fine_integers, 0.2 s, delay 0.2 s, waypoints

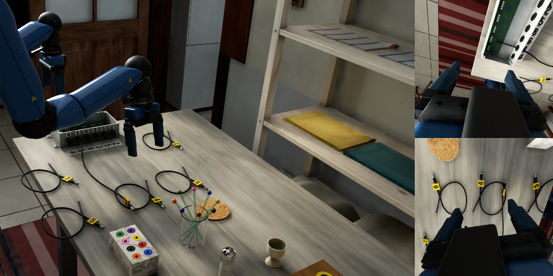R 502 -197 166, 1 -24 -97, -99 -17 3, 94. L 443 300 183, 0 0 -100, 0 -100 0, 94. Camera -159 -1146 790, 61 65 -45, 76 -64 10
50164,-19691,16595,22650,-19011,2397,9400,44340,29977,18284,31405,23,23,9400

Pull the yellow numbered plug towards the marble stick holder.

43880,-20918,10595,19297,-20531,3847,9400,44368,29962,18259,31409,25,16,9400
